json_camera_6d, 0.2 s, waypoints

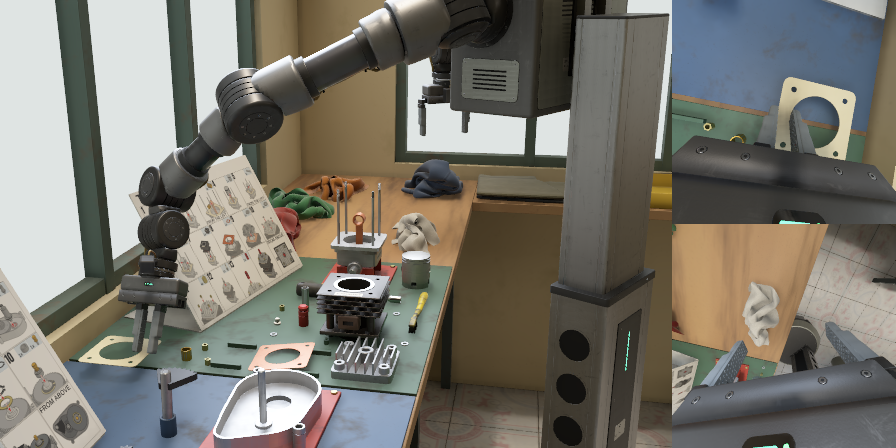R 287 -251 2082, 2 96 28, 96 -10 27, 110. L -335 215 1377, -11 97 -23, -97 -5 22, 18. Base. Camera 1435, -1 -96 -28
{"right": {"position": [0.287, -0.251, 2.082], "rotation": [-0.285, -0.266, 0.921, 0.958, -0.096, 0.269], "gripper": 0.110}, "left": {"position": [-0.335, 0.215, 1.377], "rotation": [-0.205, -0.245, -0.948, -0.973, -0.055, 0.225], "gripper": 0.018}, "base": [0.000, 0.000, 0.000]}

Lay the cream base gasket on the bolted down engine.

{"right": {"position": [0.287, -0.251, 2.082], "rotation": [-0.285, -0.267, 0.921, 0.958, -0.096, 0.269], "gripper": 0.110}, "left": {"position": [-0.336, 0.160, 1.360], "rotation": [-0.204, -0.243, -0.948, -0.973, -0.052, 0.223], "gripper": 0.016}, "base": [0.000, 0.000, 0.000]}
